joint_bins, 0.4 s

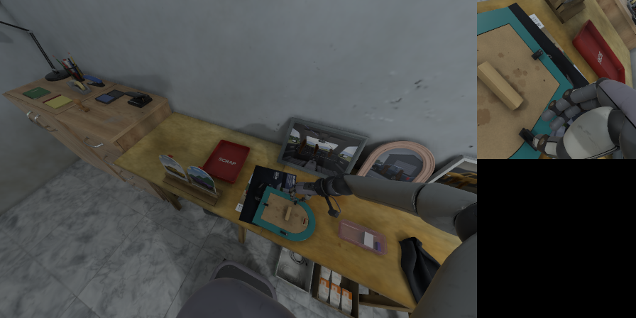R joints 111 26 27 91 3 -30 -104, 477 -68 55, 0 0 -100, 2 100 0, 14, tips 13 26 105, 20 53 106, 5 53 105, -8 34 55. Torso joints 745. Base. Head 25 51. Camera 119 31 672, 56 27 -78, 43 -90 0

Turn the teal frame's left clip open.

123 129 130 126 127 130 125 44 128 128 128 128 128 128 128 128 128 128 128 128 128 128 128 128 128 128
